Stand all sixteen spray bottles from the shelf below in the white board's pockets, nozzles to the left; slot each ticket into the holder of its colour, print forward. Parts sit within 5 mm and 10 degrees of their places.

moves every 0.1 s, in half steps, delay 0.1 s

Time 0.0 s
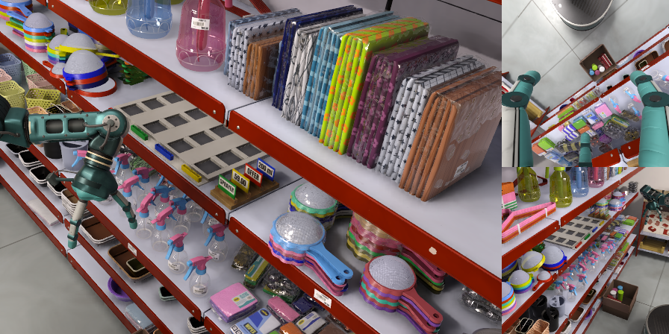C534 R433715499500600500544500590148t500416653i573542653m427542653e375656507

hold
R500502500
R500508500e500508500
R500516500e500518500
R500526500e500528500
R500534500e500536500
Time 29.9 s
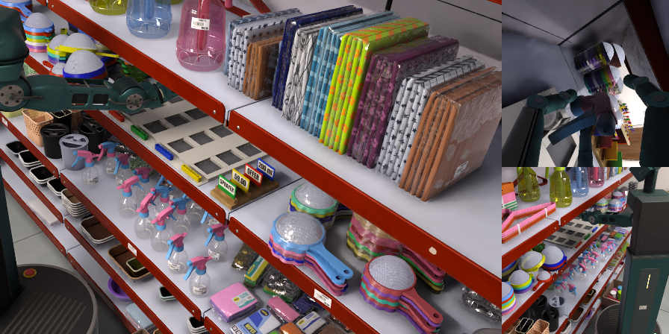C534 R541707637582524449466449421067t500476653i563537652m476514654e431692618

R506504496
hold
hold
hold
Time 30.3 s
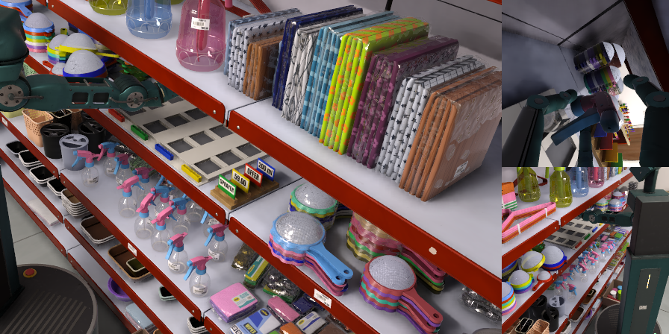C534 R541707636582524449466449421067t500476653i563537652m476514654e432691617

Rt500495499m495503500
Rt500496498
Rt500496498
Rt500494499m496503499
Rt500491501m496502499
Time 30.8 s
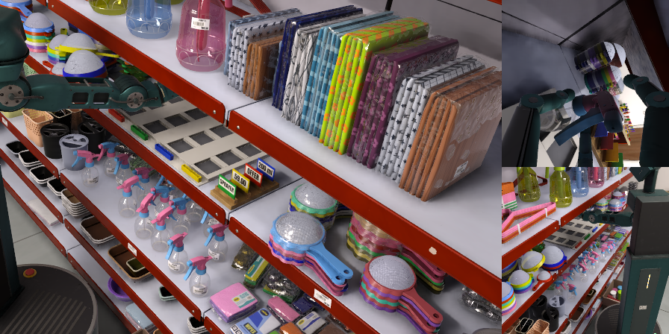C534 R541708636582524449466449421074t500471651i563537652m471517654e432691617

Rt500489501
Rt500491501m496502499
Rm497502499
hold
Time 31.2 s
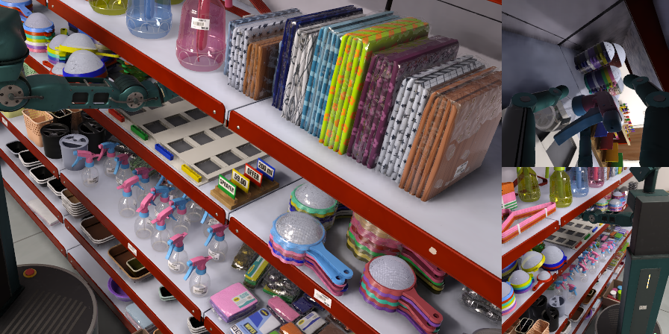C534 R541707636582524449466449421085t500460652i563537652m467519653e432691617

hold
hold
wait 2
R482492514502502501500
R461482530
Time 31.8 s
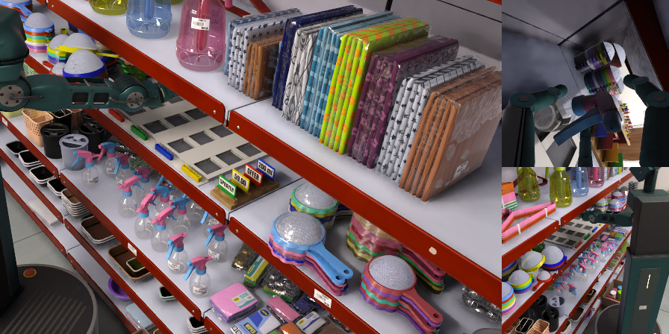C534 R540707637582525448466449421086t500459652i563537652m465520653e431691618

R433474543503502499500
R413472542502504501500
R399474525502506501500
R393478502502508501500
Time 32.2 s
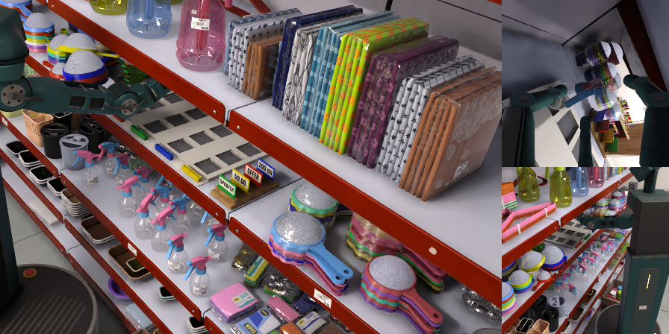C534 R524701645581526448464451421086t500459652i563537652m465520653e423703623

R390490480
R390496469499506502500
R391502463497508501500
R393504464498508499500
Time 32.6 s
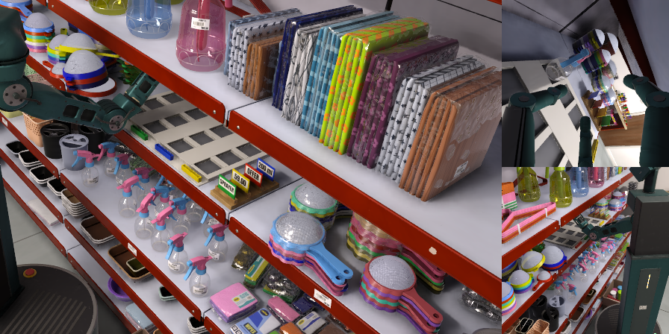C534 R501700640579527445462451422086t500459652i563537652m465520653e413719623

R395510460499506497500
R394516458499506497500
R396522457497506496500
R397526455495506496500
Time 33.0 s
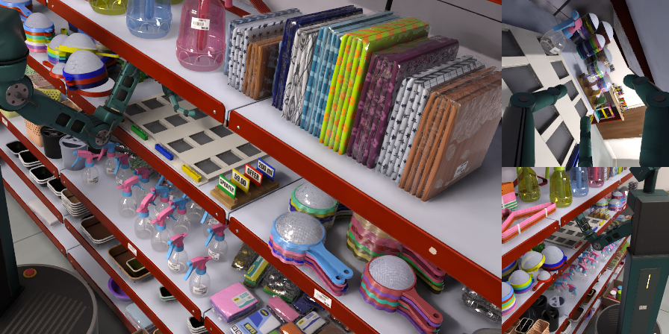C534 R479703632578525443459451423086t500459652i563537652m465520653e400732620

R400528454496506494500
R400530454496506494500
R400530454496506494500
R401530452496506494500
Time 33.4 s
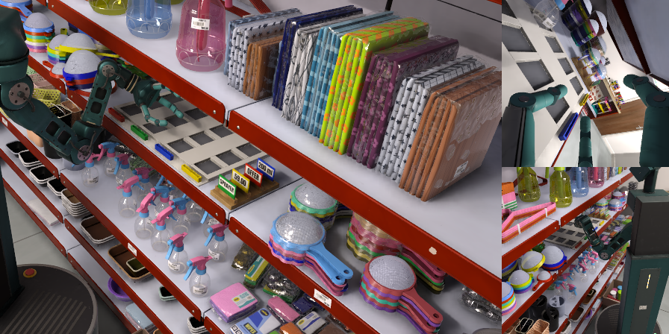C534 R458709622578521441455452425086t500459652i563537652m465520653e386744613

R402530450496504494500
R402532450496502494500
R404538451496502494500
R407546453496500494500
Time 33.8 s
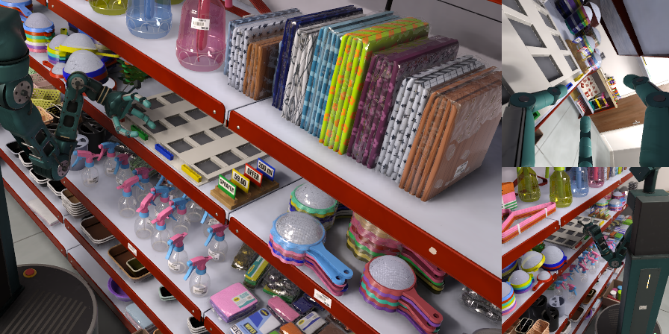C534 R438716612578516440453452426086t500459652i563537652m465520653e371753599

R419560461495496496500
R435574469496492498500
R461592484499488502500
R484604497501484503500
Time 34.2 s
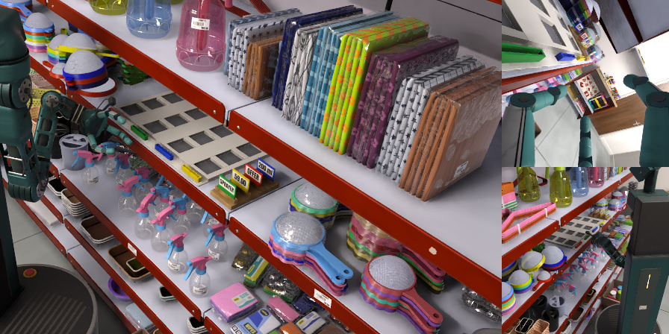C534 R425730606582514445457452424086t500459652i563537652m465520653e361757576

R499612506500480504500
R506614510502478505500
R508614511502476505500
R506612512502476505500
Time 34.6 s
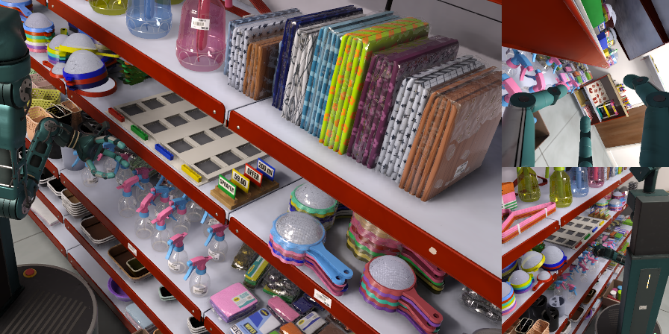C534 R426754608589516457470451418086t500459652i563537652m465520653e358755556

R504612511501476507500
R505610513501476507500
R506610516502474505500
R506608520502474505500
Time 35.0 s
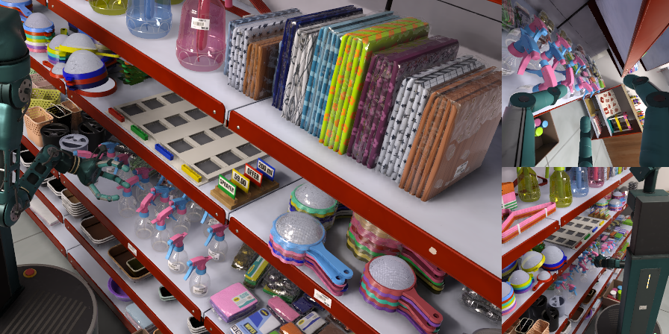C534 R427777612594520473486451414086t500459652i563537652m465520653e355753548

R505598522501478507500
R506582525502482505500
R506562525502486505500
R504546520502488505500
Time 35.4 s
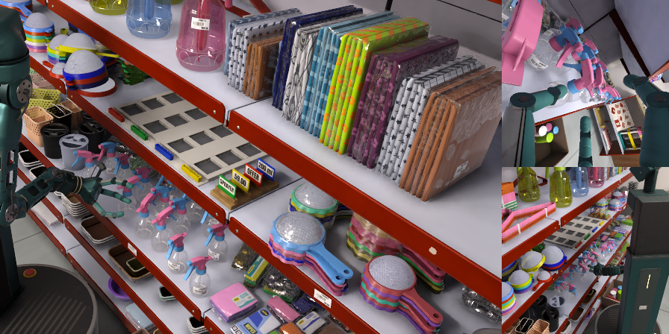C534 R428795617596523486499451413086t500459652i563537652m465520653e353753549

R501524512
R500508504
hold
hold
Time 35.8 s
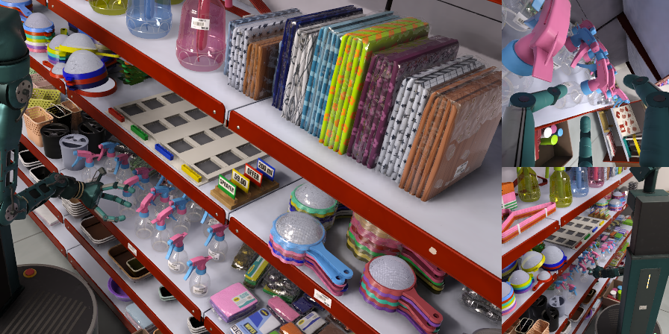C534 R428798618596525489502451413086t500459652i563537652m465520653e353754550

hold
hold
R522500495500498500500
R544500492500496500500
R556500489
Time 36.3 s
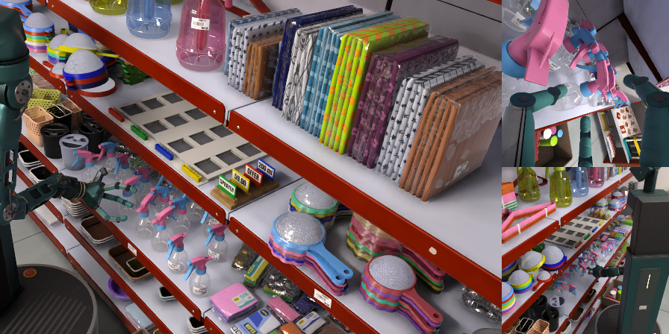C534 R433798618596525490503451413086t500459652i563537652m465520653e350754552

R556500494
R547500494
R535498497
R517498497
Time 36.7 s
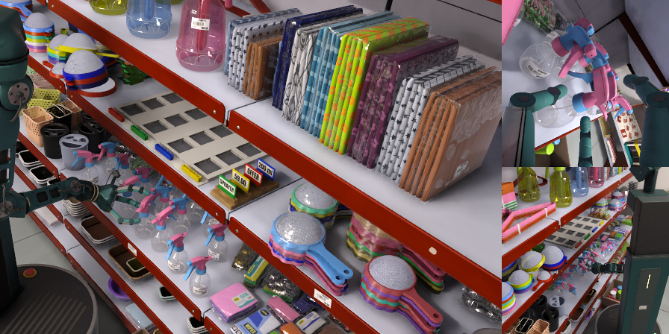C534 R442798616596525490503451413086t500459652i563537652m465520653e348755558

hold
R500500500
hold
Rt500507500m505497500
Rt500506501m503498501
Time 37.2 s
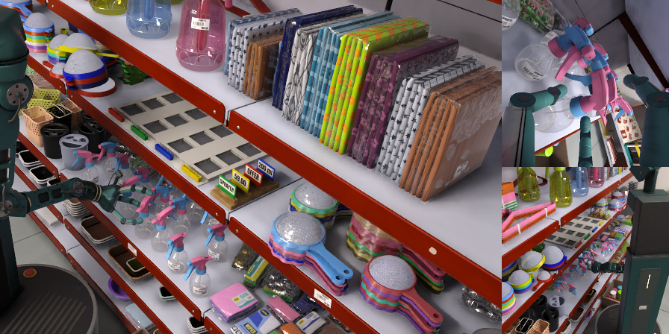C534 R443798616596525490504451413085t500460652i563537652m466520653e348755558

Rt500506501m503498501
Rt500507500m503498501
Rt500508500m504498501
Rt500508499m504497500
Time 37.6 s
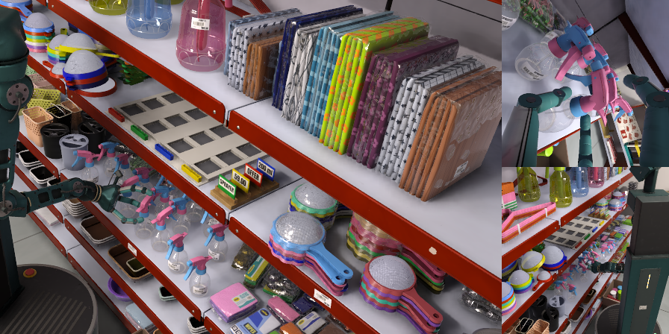C534 R443798616596525490504451413075t500470653i563537652m470517654e348755558

Rm505497500
Rm506497500
Rm505497499
Rm506497499
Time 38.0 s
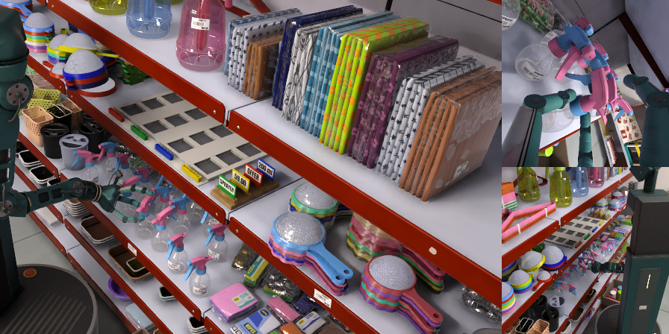C534 R443798616596525490504451413068t500474652i563537652m476514654e348755558

Rm506496498
Rt500501501
Rm506497499
Rt500503500m506497499
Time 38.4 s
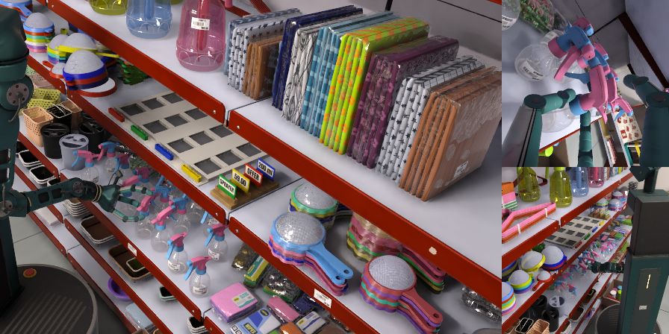C534 R443798616596525490504452413067t500473653i563537652m478513653e348755558

Rt500504499
R497496492500498500500t500505498m507496498
R492490480499496502500
R477476478498490504500
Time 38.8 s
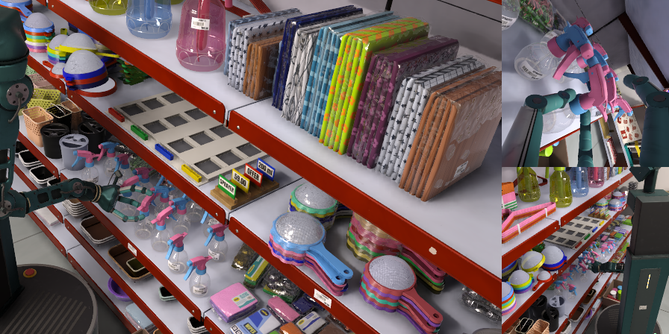C534 R442797615596525492505451413066t500474653i563537652m478512654e346754557

R457458488499480506500
R442446505497472510500
R437440525497466512500
R437444539496462513500
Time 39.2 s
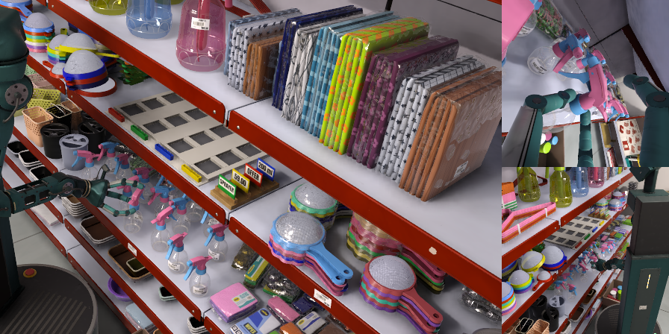C534 R432787616595532508524451416066t500474653i563537652m478512654e338750548

R440448542496460513500
R442454541495460511500
R447458541496460509500
R447464541494460508500
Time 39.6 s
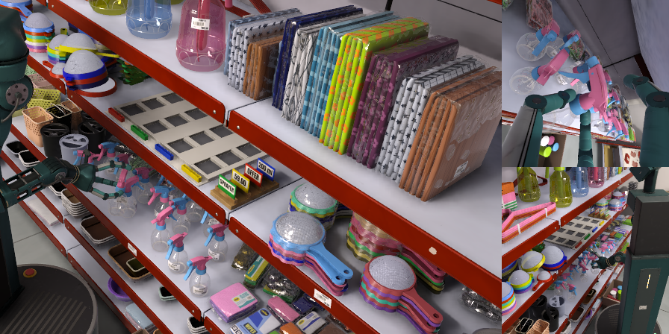C534 R419778625586540532550451428066t500474653i563537652m478512654e334748544

R447466541495460506500
R447468541498458504500
R445468540502458501500
R446468538505460498500
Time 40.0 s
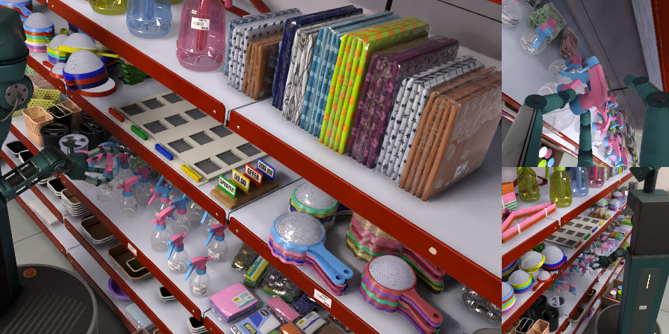C534 R408771633572543555570452447066t500474653i563537652m478512654e334748545

R446466538509460495500
R452464539512462494500
R458460542513462495500
R466454543515462496500
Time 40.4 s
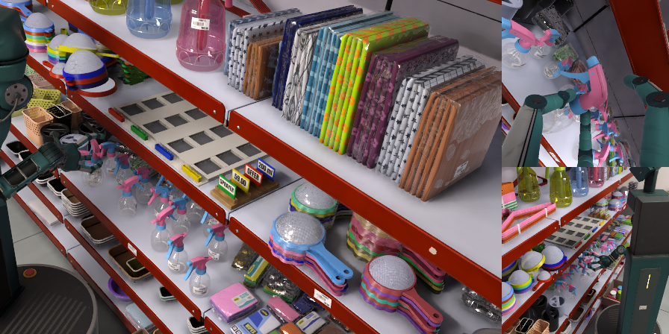C534 R397763642555536576580453464066t500474653i563537652m478512654e334748546

R475448543516462499500
R483444541517462502500
R488438534519464502500
R491434527518464504500
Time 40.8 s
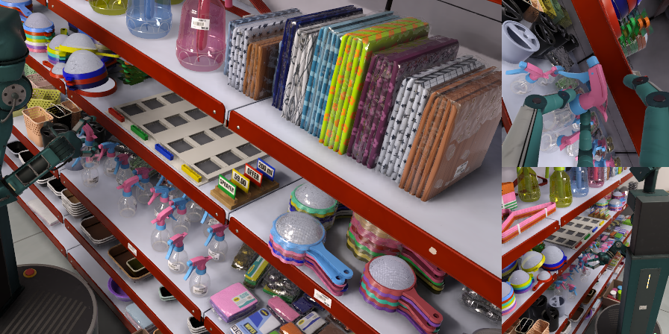C534 R392751651533525591588456481066t500474653i563537652m478512654e340753557

R493428519517464506500
R495420511518464509500
R495412506517464510500
R496402503514464511500
